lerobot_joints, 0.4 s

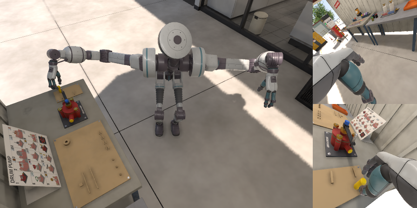R joints -29 49 99 82 94 -84 -37, 171 -955 83, 4 -1 -100, 97 -23 4, 40, tips 21 28 153, 34 88 155, 9 88 154. L joints 7 78 72 118 88 -97 17, 508 569 259, 0 0 -100, -100 0 0, 119, tips 21 14 152, 30 -130 154, 6 -130 154. Torso joints 273. Base. Camera 1401 -153 1230, -66 1 -75, 2 100 0
{"right_j1.pos": -29.1, "right_j2.pos": 48.9, "right_j3.pos": 99.3, "right_j4.pos": 82.5, "right_j5.pos": 93.6, "right_j6.pos": -83.5, "right_j7.pos": -37.1, "right_grip.pos": 33, "right_thumb_x.pos": 20.9, "right_thumb_y.pos": 28.0, "right_thumb_z.pos": 153.2, "right_index_x.pos": 33.6, "right_index_y.pos": 88.4, "right_index_z.pos": 154.6, "right_middle_x.pos": 9.0, "right_middle_y.pos": 88.0, "right_middle_z.pos": 154.5, "left_j1.pos": 7.4, "left_j2.pos": 78.4, "left_j3.pos": 71.7, "left_j4.pos": 118.4, "left_j5.pos": 88.3, "left_j6.pos": -96.7, "left_j7.pos": 17.5, "left_grip.pos": 100, "left_thumb_x.pos": 21.4, "left_thumb_y.pos": 13.5, "left_thumb_z.pos": 151.9, "left_index_x.pos": 29.9, "left_index_y.pos": -129.6, "left_index_z.pos": 153.6, "left_middle_x.pos": 5.8, "left_middle_y.pos": -130.1, "left_middle_z.pos": 154.5, "t1.pos": 273.0, "forward.pos": 0.0, "left.pos": 0.0, "turn_left.pos": 0.0}

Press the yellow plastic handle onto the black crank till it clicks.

{"right_j1.pos": -27.6, "right_j2.pos": 47.9, "right_j3.pos": 96.6, "right_j4.pos": 82.8, "right_j5.pos": 93.1, "right_j6.pos": -81.9, "right_j7.pos": -38.0, "right_grip.pos": 34, "right_thumb_x.pos": 21.1, "right_thumb_y.pos": 27.7, "right_thumb_z.pos": 153.2, "right_index_x.pos": 33.5, "right_index_y.pos": 88.4, "right_index_z.pos": 154.6, "right_middle_x.pos": 8.9, "right_middle_y.pos": 87.8, "right_middle_z.pos": 154.4, "left_j1.pos": 7.4, "left_j2.pos": 78.5, "left_j3.pos": 71.8, "left_j4.pos": 118.3, "left_j5.pos": 88.4, "left_j6.pos": -96.8, "left_j7.pos": 17.5, "left_grip.pos": 100, "left_thumb_x.pos": 21.4, "left_thumb_y.pos": 13.5, "left_thumb_z.pos": 151.9, "left_index_x.pos": 29.9, "left_index_y.pos": -129.6, "left_index_z.pos": 153.6, "left_middle_x.pos": 5.8, "left_middle_y.pos": -130.1, "left_middle_z.pos": 154.5, "t1.pos": 272.0, "forward.pos": 0.0, "left.pos": -0.2, "turn_left.pos": 0.0}
